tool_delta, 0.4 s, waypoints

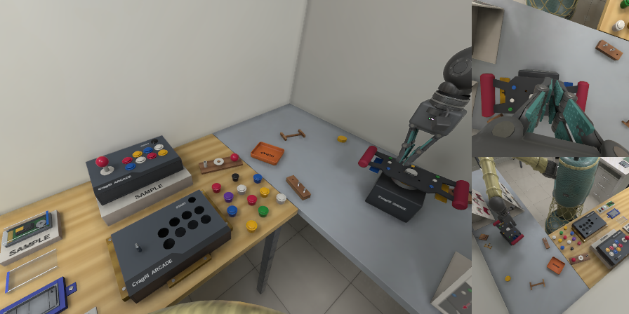R 474 372 439, -10 99 -7, -59 0 81, 7. Base. Camera 575, 0 65 76, 100 0 0

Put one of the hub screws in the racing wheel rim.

R497497511500500498493 B500500500
